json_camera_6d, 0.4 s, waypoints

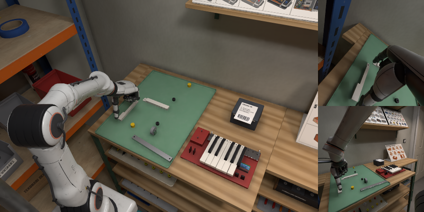R -166 -6 1228, 10 68 72, 53 -65 54, 99, tips 21 -16 175, 21 148 176, 9 62 105, -14 57 94, -30 56 84. Base. Camera 1801, -9 -69 -71
{"arm": {"position": [-0.166, -0.006, 1.228], "rotation": [-0.842, -0.329, 0.428, 0.530, -0.653, 0.541], "gripper": 0.099, "thumb": [0.021, -0.016, 0.175], "index": [0.021, 0.148, 0.176], "middle": [0.009, 0.062, 0.105], "ring": [-0.014, 0.057, 0.094], "little": [-0.030, 0.056, 0.084]}, "base": [0.000, 0.000, 0.000]}

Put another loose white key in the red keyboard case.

{"arm": {"position": [-0.165, 0.009, 1.247], "rotation": [-0.843, -0.337, 0.418, 0.529, -0.655, 0.539], "gripper": 0.100, "thumb": [0.021, -0.016, 0.175], "index": [0.021, 0.148, 0.177], "middle": [0.009, 0.062, 0.105], "ring": [-0.014, 0.057, 0.093], "little": [-0.030, 0.056, 0.085]}, "base": [0.000, 0.000, 0.000]}
